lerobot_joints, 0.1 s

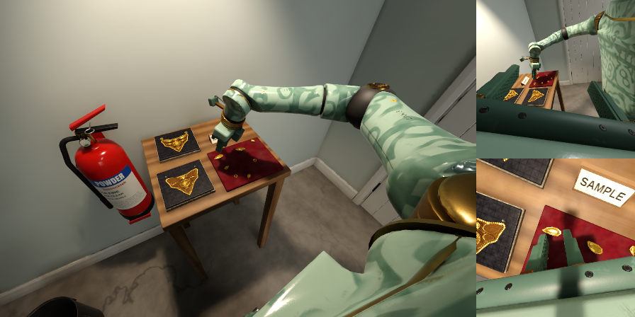R joints 87 53 -85 96 -127 78 -3, 587 -265 866, 31 15 -94, 44 -90 0, 25. L joints 27 42 26 121 -80 109 -93, 358 256 1148, 2 -100 -7, -91 1 -41, 110. Torso joints 262. Camera 164 -45 1298, 57 -39 -72, -56 -83 0
{"right_j1.pos": 86.8, "right_j2.pos": 52.6, "right_j3.pos": -84.6, "right_j4.pos": 95.9, "right_j5.pos": -127.3, "right_j6.pos": 77.8, "right_j7.pos": -3.1, "right_grip.pos": 22, "left_j1.pos": 27.4, "left_j2.pos": 41.7, "left_j3.pos": 26.3, "left_j4.pos": 120.9, "left_j5.pos": -79.9, "left_j6.pos": 108.5, "left_j7.pos": -92.6, "left_grip.pos": 100, "t1.pos": 262.3}

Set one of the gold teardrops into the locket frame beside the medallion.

{"right_j1.pos": 85.8, "right_j2.pos": 57.3, "right_j3.pos": -83.5, "right_j4.pos": 90.2, "right_j5.pos": -118.9, "right_j6.pos": 74.7, "right_j7.pos": -19.9, "right_grip.pos": 22, "left_j1.pos": 27.5, "left_j2.pos": 41.7, "left_j3.pos": 26.3, "left_j4.pos": 120.9, "left_j5.pos": -80.0, "left_j6.pos": 108.5, "left_j7.pos": -92.6, "left_grip.pos": 100, "t1.pos": 262.3}
